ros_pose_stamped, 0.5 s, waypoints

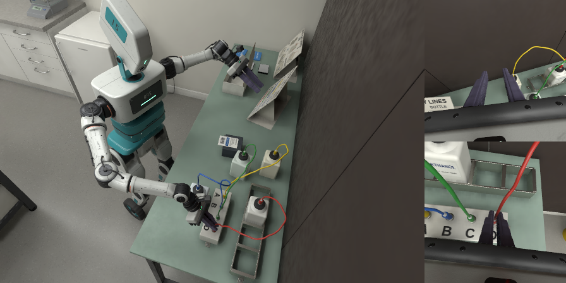R 722 -206 107, 55 18 -81, 30 -95 0, 8. L 556 345 473, 83 14 -54, 17 -99 0, 36. Base. Camera 937 -607 1217, -36 54 -76, 80 60 5
right_pose: {position: {x: 0.7217, y: -0.2062, z: 0.1074}, orientation: {x: -0.941, y: -0.145, z: -0.301, w: 0.047}}
right_gripper: {position: 0.0078}
left_pose: {position: {x: 0.5559, y: 0.3449, z: 0.4729}, orientation: {x: -0.873, y: -0.076, z: -0.480, w: 0.039}}
left_gripper: {position: 0.0361}
base: {forward: 0.0000, left: 0.0000, turn_left: 0.000}

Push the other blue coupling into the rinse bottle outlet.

right_pose: {position: {x: 0.7218, y: -0.2058, z: 0.1075}, orientation: {x: -0.942, y: -0.146, z: -0.298, w: 0.044}}
right_gripper: {position: 0.0000}
left_pose: {position: {x: 0.5594, y: 0.3437, z: 0.4721}, orientation: {x: -0.874, y: -0.076, z: -0.478, w: 0.040}}
base: {forward: 0.0001, left: 0.0000, turn_left: 0.000}
